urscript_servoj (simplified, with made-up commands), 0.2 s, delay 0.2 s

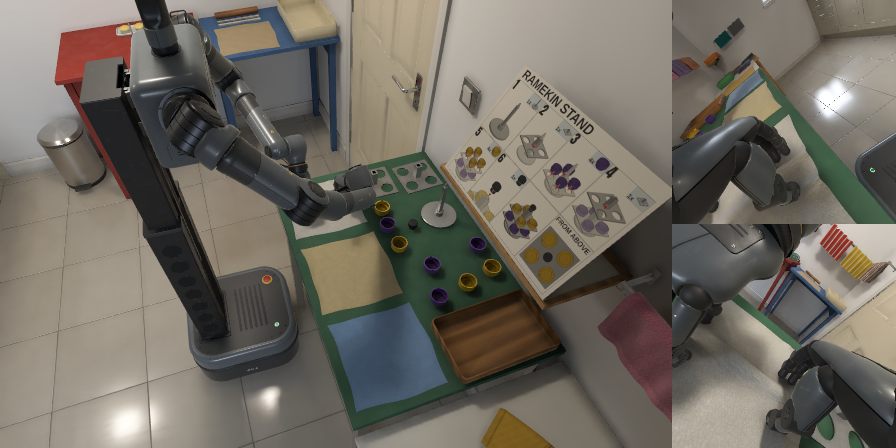R joints 44 34 -80 62 -66 38 95, 474 -17 17, 1 1 -100, -4 100 1, 47, tips 17 16 123, 26 78 125, 6 79 125, -15 78 121. L joints 18 37 -73 108 42 -42 -22, 317 -26 16, -1 0 -100, -2 100 0, 39, tips 17 -20 123, 26 -76 124, 6 -76 124, -15 -77 121. Torso joints 830. Base. Camera 171 -1039 1148, 17 62 -77, 96 -27 -1
right: servoj([0.7693, 0.5953, -1.4019, 1.0889, -1.1579, 0.6568, 1.6654])
right: rq_move(131)
right: set_thumb([0.017, 0.016, 0.123])
right: set_index([0.026, 0.078, 0.125])
right: set_middle([0.006, 0.079, 0.125])
right: set_ring([-0.015, 0.078, 0.121])
left: servoj([0.3202, 0.6505, -1.2742, 1.8901, 0.7303, -0.7356, -0.3825])
left: rq_move(152)
left: set_thumb([0.017, -0.020, 0.123])
left: set_index([0.026, -0.076, 0.124])
left: set_middle([0.006, -0.076, 0.124])
left: set_ring([-0.015, -0.077, 0.121])
set_torso([0.830])
set_base([0.000, 0.000, 0.0000])

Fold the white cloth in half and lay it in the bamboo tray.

right: servoj([0.7679, 0.5923, -1.4019, 1.0820, -1.1572, 0.6580, 1.6614])
right: rq_move(117)
right: set_thumb([0.017, 0.012, 0.123])
right: set_index([0.026, 0.082, 0.124])
right: set_middle([0.006, 0.080, 0.125])
right: set_ring([-0.016, 0.080, 0.121])
left: servoj([0.3220, 0.6465, -1.2758, 1.8822, 0.7292, -0.7377, -0.3824])
left: rq_move(103)
left: set_thumb([0.017, -0.009, 0.123])
left: set_index([0.027, -0.084, 0.125])
left: set_middle([0.006, -0.083, 0.124])
left: set_ring([-0.016, -0.080, 0.121])
set_base([0.000, 0.000, -0.0001])
